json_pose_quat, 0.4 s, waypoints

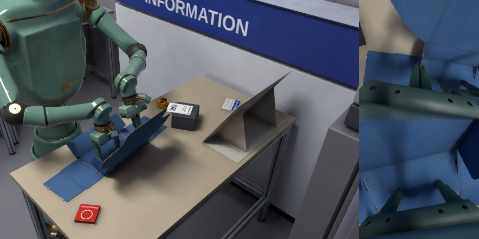R 486 -89 16, 12 0 -99, -1 -100 0, 87. L 528 51 77, 33 -5 -94, -7 -100 3, 2. Base. Camera 1316 -808 961, -46 67 -58, 81 58 3
{"right": {"position": [0.486, -0.089, 0.016], "rotation": [0.000, -0.998, 0.006, -0.058], "gripper": 0.087}, "left": {"position": [0.528, 0.051, 0.077], "rotation": [0.018, 0.985, -0.030, 0.167], "gripper": 0.002}, "base": [0.000, 0.000, 0.000]}

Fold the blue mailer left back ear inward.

{"right": {"position": [0.487, -0.091, 0.008], "rotation": [0.000, -0.998, 0.011, -0.059], "gripper": 0.088}, "left": {"position": [0.500, 0.049, 0.047], "rotation": [0.020, 0.987, -0.034, 0.156], "gripper": 0.004}}
